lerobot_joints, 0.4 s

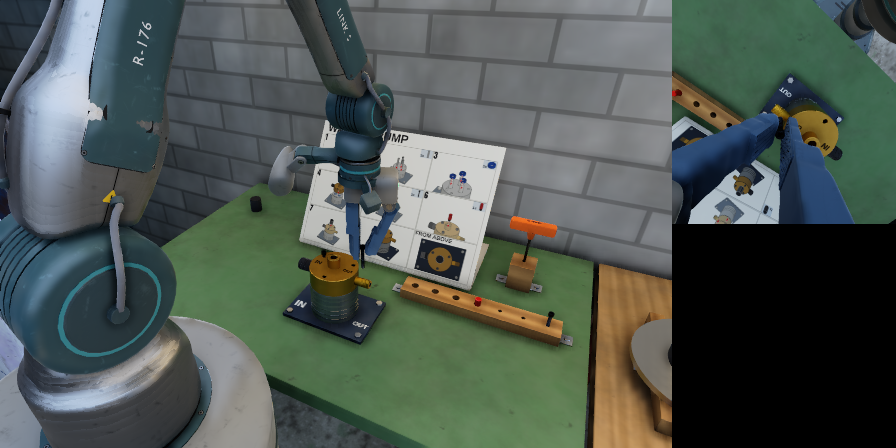R joints 14 22 128 -1 30 -32, 434 -105 168, 1 -1 -100, -31 95 -1, 9. Torso joints 253. Base. Camera -146 -342 601, 77 37 -52, 43 -90 -2
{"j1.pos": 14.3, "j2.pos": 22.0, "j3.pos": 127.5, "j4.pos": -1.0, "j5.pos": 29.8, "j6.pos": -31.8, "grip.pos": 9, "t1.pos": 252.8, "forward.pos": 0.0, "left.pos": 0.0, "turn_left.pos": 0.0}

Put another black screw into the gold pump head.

{"j1.pos": 6.9, "j2.pos": 19.4, "j3.pos": 133.1, "j4.pos": 0.1, "j5.pos": 26.9, "j6.pos": -20.4, "grip.pos": 7, "t1.pos": 252.8, "forward.pos": 0.0, "left.pos": 0.0, "turn_left.pos": 0.0}
